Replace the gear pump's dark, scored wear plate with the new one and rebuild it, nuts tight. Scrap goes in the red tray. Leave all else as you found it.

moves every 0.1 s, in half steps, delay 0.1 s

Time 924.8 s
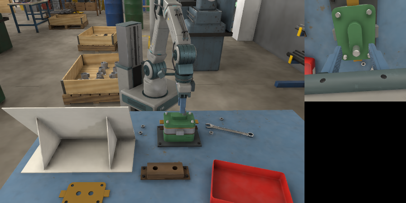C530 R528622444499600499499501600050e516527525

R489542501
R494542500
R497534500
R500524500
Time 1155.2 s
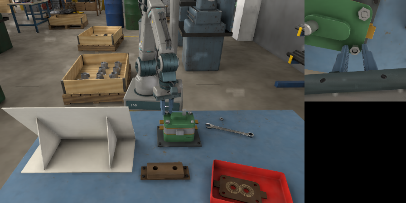C530 R513630452499600500415499448024e498521523

R500500500500380500500
R500500500500378500500
R500500500501378501500
R500500500501378501500
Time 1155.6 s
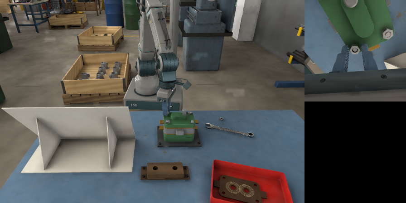C530 R513630452499600500485500401024e496522523

R500500500500378500500e499500499
R500500500500380500500
R501500501500380500500
R500500500500378500500
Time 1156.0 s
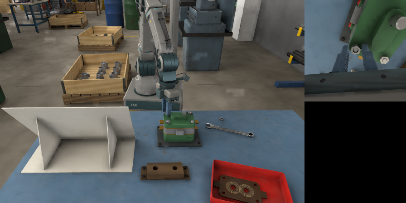C530 R514630452499600500573501432024e495522522

R499500499500404500476
R500500500500452500500
R499500501
hold
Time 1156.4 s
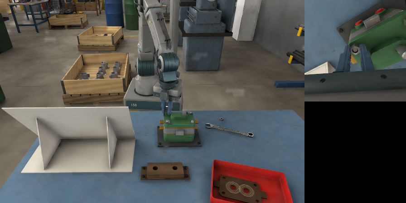C530 R514630452499600499591501459016e494522522

R499500501500526500500
R499500501500572500500
R499500501500608500500
R499500501500620500500
